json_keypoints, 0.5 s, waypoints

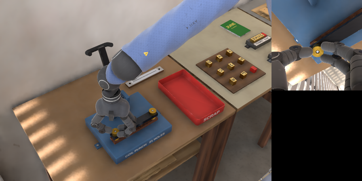R 597 256 885, -1 1 -100, -61 -79 0, 16, tips 0 -20 158, 15 18 160, -15 19 160. Camera -11 579 1779, 58 -40 -71, -57 -82 -1
{"arm": {"points": [598.0, 255.6, 1004.7, 607.7, 270.6, 884.6, 585.7, 242.1, 884.7], "thumb": [0.0, -20.0, 157.7], "index": [15.2, 18.1, 159.9], "middle": [-15.2, 19.0, 160.2]}}

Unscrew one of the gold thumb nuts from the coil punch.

{"arm": {"points": [595.8, 256.5, 1004.8, 591.4, 267.3, 884.9, 598.0, 246.9, 884.8], "thumb": [0.0, -8.0, 151.7], "index": [15.2, 7.4, 154.0], "middle": [-15.2, 6.0, 153.2]}}
